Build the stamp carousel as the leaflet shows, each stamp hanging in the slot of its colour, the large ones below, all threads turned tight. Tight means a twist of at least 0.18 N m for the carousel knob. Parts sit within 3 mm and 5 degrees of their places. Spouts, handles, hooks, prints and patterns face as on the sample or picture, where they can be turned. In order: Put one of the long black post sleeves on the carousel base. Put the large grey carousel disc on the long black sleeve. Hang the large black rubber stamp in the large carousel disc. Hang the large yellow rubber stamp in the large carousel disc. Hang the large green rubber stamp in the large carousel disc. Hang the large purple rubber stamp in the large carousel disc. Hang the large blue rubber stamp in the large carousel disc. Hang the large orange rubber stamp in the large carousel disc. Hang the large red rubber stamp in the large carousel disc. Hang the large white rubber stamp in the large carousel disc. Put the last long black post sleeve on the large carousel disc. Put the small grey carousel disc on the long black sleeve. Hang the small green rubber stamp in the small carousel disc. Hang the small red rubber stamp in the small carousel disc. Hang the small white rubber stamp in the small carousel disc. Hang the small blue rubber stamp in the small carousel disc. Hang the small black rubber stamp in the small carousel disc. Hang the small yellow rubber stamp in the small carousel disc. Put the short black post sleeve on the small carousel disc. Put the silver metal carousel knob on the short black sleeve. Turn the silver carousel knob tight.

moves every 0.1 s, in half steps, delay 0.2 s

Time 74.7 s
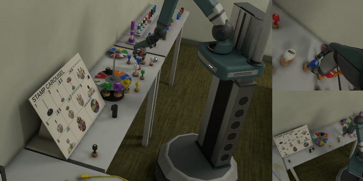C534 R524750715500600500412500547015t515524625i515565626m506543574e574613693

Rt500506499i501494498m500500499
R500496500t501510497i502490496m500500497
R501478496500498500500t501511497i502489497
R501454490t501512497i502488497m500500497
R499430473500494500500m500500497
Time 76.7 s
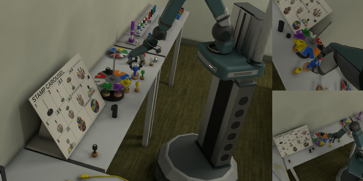C534 R517731651500600500400500491013t515525624i516563626m507545563e583599660

hold
hold
R488500492499498502500
R474500489
R466502486499496502500
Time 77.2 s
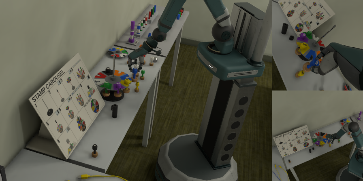C534 R516732649499600500401499490013t515525624i516563626m507545563e582600659

R466502486
R472508488
R478514490500498500500
R484520491
R489522495
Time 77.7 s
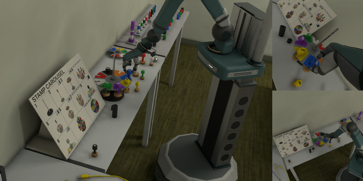C534 R508733645499600500401499487013t515525624i516563626m507545563e578603658

R493520496
R496516499
R498510499
hold
hold
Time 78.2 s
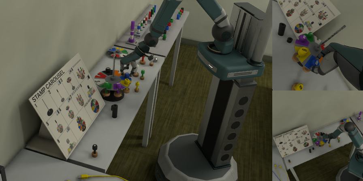C534 R506738645499600500401499487013t515525624i516563626m507545563e574607657

Rt502511498i501489497
Rt501505499i500495498
R502498501t499500500i500501500
R502496501t499498500i500502500
R500494500t500496500i501504500
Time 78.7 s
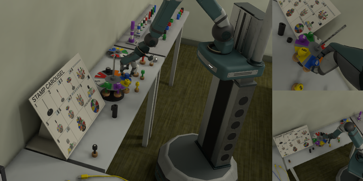C534 R506738645498600500401498487015t516525624i516564626m507545563e574606657

R500480500t500488500i500514500m500500502
R500468506t500490500m500500506
R505470526500506500500t500496500i499508500
R511484549500512500500t500501500m500500506
R515502579500518500500i500500499m500499505
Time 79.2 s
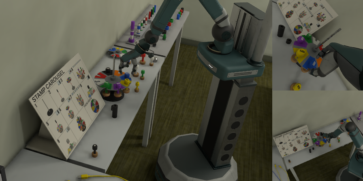C534 R507733647498600500401498488032t515514624i516578626m507544568e578603658

R519514601500522500500m500499505
R522520612501526498500
R523518617501528498500
R523514617500528500500
R523510619500528500500
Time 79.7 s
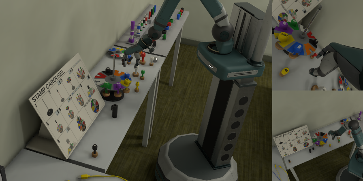C534 R512735671499600500400499509029t515516625i516578625m507543574e578603669

R524508621500528500500
R524506621501528498500
R524506621501528498500
R524506621500528500500
R524506621502528501500
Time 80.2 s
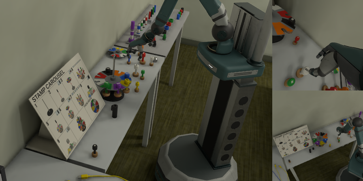C534 R517737700500600500406500534029t515516625i516578625m507543574e579604682

R526504622502526501500
R525504619500526500500
R526502620500526500500
R526500620500524500500
R526496620500524500500
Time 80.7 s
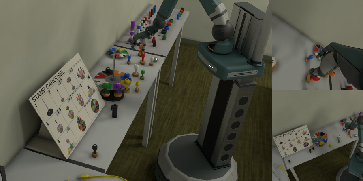C534 R523739730500600500417500556029t515516625i516578625m507543574e582607695

R525494617500522500500
R523494608502520501500
R520504583502514501500
R513510551501508498500
R507508525501504498500
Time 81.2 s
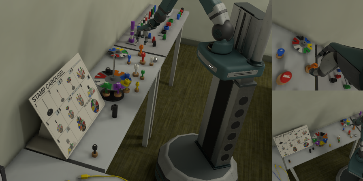C534 R529738757499600500429500570029t515516625i516578625m507543574e585611706

R503502511
R503500503
hold
R500502500t500505500i500496500
R500514500
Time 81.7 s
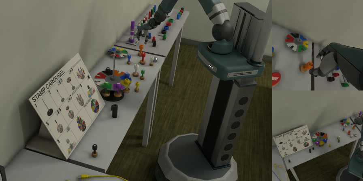C534 R530739760500600500430500572029t515516625i516578625m507543574e585612708

R500528500t500505500i500496500
R500536500t500504500i500496500
R498538499t500504500i500496500
R500534500t500504500i500496500
R500526500t500505500i500496500
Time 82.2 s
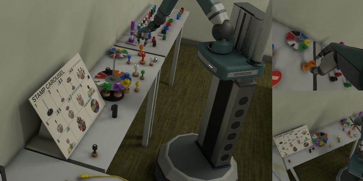C534 R530746760500600500430500572019t515523625i516571625m507543574e583617711

R500514500t500505500
Rt499505500i499496500
Rt500500499i500501500
Rt500504499i500497499m500500499
R501498498500500500500t501508498i501493498m500500497
R498478493t501510498i501490498
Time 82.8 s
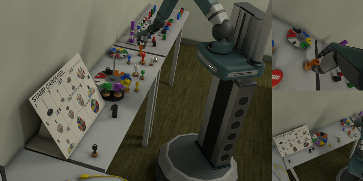C534 R530750760500600500430500572014t515527624i515569625m507543574e581619713

R494452484500496500500m500500497
R486434461500492500500m500500497
R479430436500486500500t500510498i501491498m500500497
R471442413500482500500m500500497
R466458399500480500500m500500497
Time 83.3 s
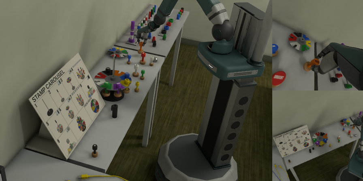C534 R528740755500600500427500569011t515529624i515567625m507543570e585610704

R462472392498478499500
R461482389498476499500t501509497m500500497
R462490385500474500500
R464494384500474500500
R462496383500474500500m500501498
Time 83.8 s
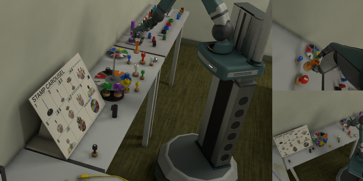C534 R519731729500600500415500553011t515529624i515567625m507544565e585603690

R462500383498474499500
R462502383498474499500
R465504382500474500500
R467506383499472502500
R467510383500474500500
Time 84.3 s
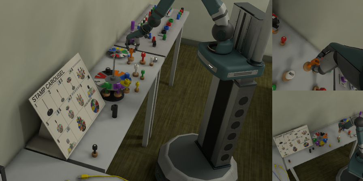C534 R510730700500600500405500531012t515529624i515567625m507545563e581602679

R466514384498474499500
R467520389498476499500
R474520409499480502500
R481518434499486502500
R491512464
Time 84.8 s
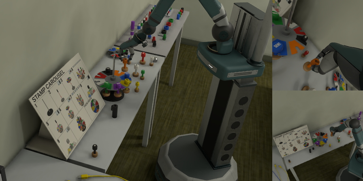C534 R502734672501600500400500509012t516529624i515567625m507545563e575605668

hold
R499500496
R499498498500500500500
hold
hold
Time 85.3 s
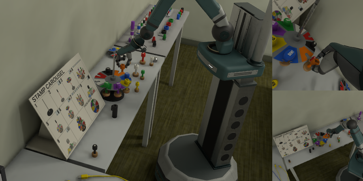C534 R500736666500600500400500504012t516529624i515567625m507545563e573607666

R495498488499498504500
R491498474500494506500
R487500465501492504500
R486502463499492502500
R489504466500494500500
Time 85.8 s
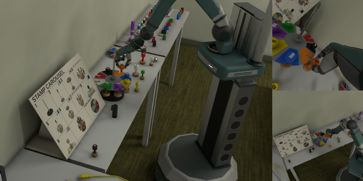C534 R499736662497600500400497501012t516529624i515567625m507545563e572607664

R496504472500494500500
R504502478500496500500
R515500485
R523500484500496500500
R528500481500496500500t500509498i502490497
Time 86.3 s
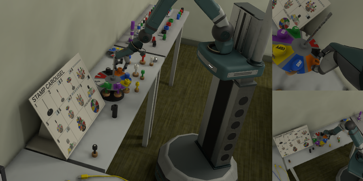C534 R498736655497600500400497496012t516529624i515567625m507545563e572608662

R527500477500494500500
R528500473500494500500
R526500468500492500500
R522500465500492500500
R519500464500492500500
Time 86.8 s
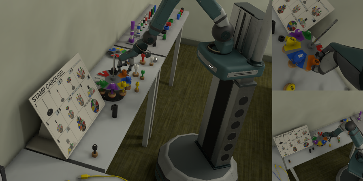C534 R505736650497600500400497491012t515528624i516566625m507545563e574606659

R515500463498492499500
R511500460499490498500
R508500458501490498500
R503500459500490500500
R501500461500492500500
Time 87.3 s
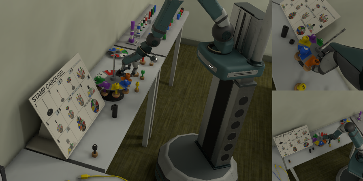C534 R509737640498600499401497484012t515528624i516566625m507545563e576605655

R497500466498492499500
R495500474
R497504481500496500500
R497508487
hold
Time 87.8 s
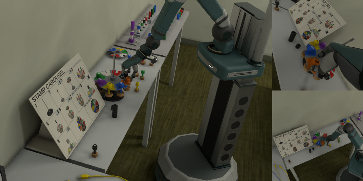C534 R508737632498600499403497478012t515528624i516566625m507545563e575606651

R499502498
hold
R500500500
Rt501507499i501493499
Rt500502500i500498500
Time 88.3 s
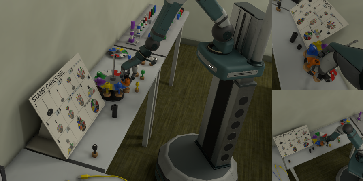C534 R508738631497600499403497477012t515528624i516566625m507545563e574607651

R500498500t500499500i500501500
Rt500497500i500503500
R500494500t500495500i500505500
R499478502t500489500i500510500m500499505
R502462507t500491500i499506500m500498507
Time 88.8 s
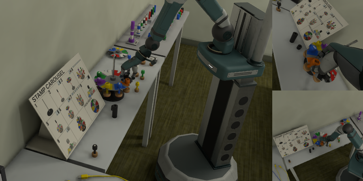C534 R508737631498600499403497477017t515525625i516570625m507545563e575607651

R506462524500506500500i499503500m500499507
R512470547500510500500m499500506
R518484578500516500500i500501500
R524496600500522500500m500501503
R526502613501526498500
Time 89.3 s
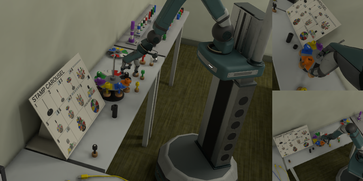C534 R510729640497600499401497483028t515516625i515577625m506543573e582601656

R526502615501528498500
R525502617501528498500
R526502620501530498500
R526502620501530498500
R528502620502530499500
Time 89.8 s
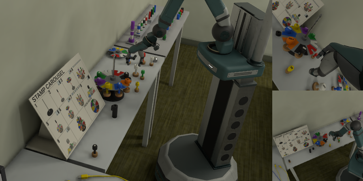C534 R517730668498600499400498508029t515516625i515577625m506544574e585598667

R528504620502530501500
R528508622502530501500
R528510620501530498500
R528510622501530498500
R530510621501530498500
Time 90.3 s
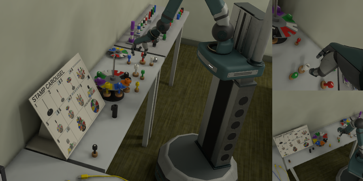C534 R524731698499600500406499535029t515516625i515577625m506544574e587599679

R530514621501528498500
R529518616501528498500
R527522611502526501500
R520528583502518501500
R513530549501510498500
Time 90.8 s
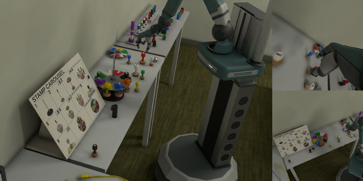C534 R531735726500600500418500557029t515516625i515577625m506544574e587602692

R507520525
hold
hold
hold
R500516500t500506500i500495500
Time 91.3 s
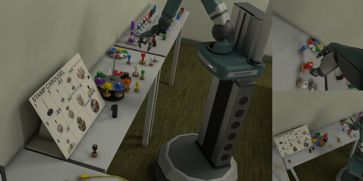C534 R533739733500600500421500561029t515516625i515577625m506544574e585606697

R500530500
R500538500t500505500i500495500
R498536499t500505500i500496500
R500532500t500504500i500496500
R500526500t500505500i500496500
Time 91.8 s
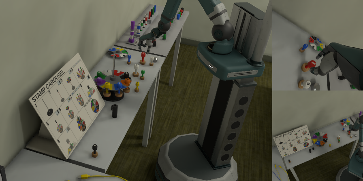C534 R533746733501600500421501561020t515522625i515571625m507544574e581610700

R500516500t500505500i500496500
R500506500t500505500i500496500
Rt500502500i500495500
Rt500503499i500497499
R500496500t501507498i501493498m500500498
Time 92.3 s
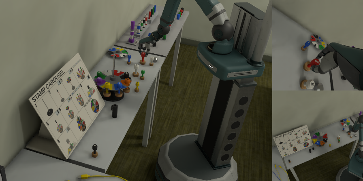C534 R533750733500600500421500561013t515528625i515567626m507544574e579613702

R495480495500498500500t501511497i502491497m500500497
R488462484500496500500i501491498m500500497
R474452461500488500500t501511497i501490498m500500497
R458452436500482500500m500500497
R446462418500478500500m500500497
